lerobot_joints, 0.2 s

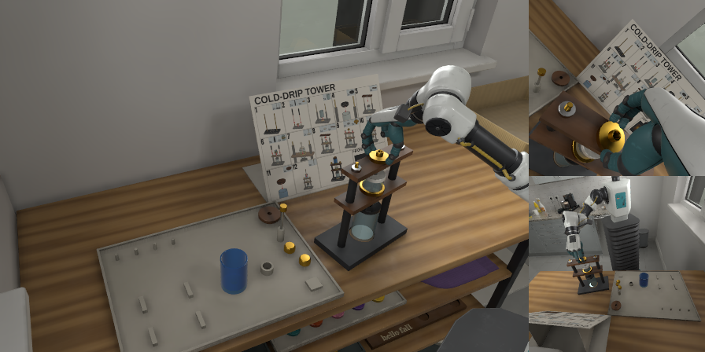R joints 15 52 122 40 -91 34, 461 -401 263, 0 0 -100, 98 -20 0, 38, tips 15 20 124, 24 73 125, 6 72 125, -11 43 56, -22 42 51. Torso joints 372. Base. Camera 121 430 825, 50 -63 -60, -76 -65 4
{"j1.pos": 14.7, "j2.pos": 52.4, "j3.pos": 122.5, "j4.pos": 40.2, "j5.pos": -91.1, "j6.pos": 34.2, "grip.pos": 39, "thumb_x.pos": 15.2, "thumb_y.pos": 20.0, "thumb_z.pos": 124.3, "index_x.pos": 23.6, "index_y.pos": 72.9, "index_z.pos": 125.2, "middle_x.pos": 6.4, "middle_y.pos": 72.1, "middle_z.pos": 125.1, "ring_x.pos": -10.5, "ring_y.pos": 42.7, "ring_z.pos": 55.8, "little_x.pos": -22.2, "little_y.pos": 41.7, "little_z.pos": 50.6, "t1.pos": 372.3, "forward.pos": 0.0, "left.pos": 0.0, "turn_left.pos": 0.0}

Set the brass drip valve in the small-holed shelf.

{"j1.pos": 15.3, "j2.pos": 51.8, "j3.pos": 122.4, "j4.pos": 40.0, "j5.pos": -91.9, "j6.pos": 33.8, "grip.pos": 42, "thumb_x.pos": 15.2, "thumb_y.pos": 18.0, "thumb_z.pos": 124.3, "index_x.pos": 23.6, "index_y.pos": 74.9, "index_z.pos": 125.2, "middle_x.pos": 6.4, "middle_y.pos": 74.1, "middle_z.pos": 125.1, "ring_x.pos": -10.7, "ring_y.pos": 43.0, "ring_z.pos": 55.6, "little_x.pos": -21.7, "little_y.pos": 41.8, "little_z.pos": 50.9, "t1.pos": 372.3, "forward.pos": 0.0, "left.pos": 0.0, "turn_left.pos": 0.0}
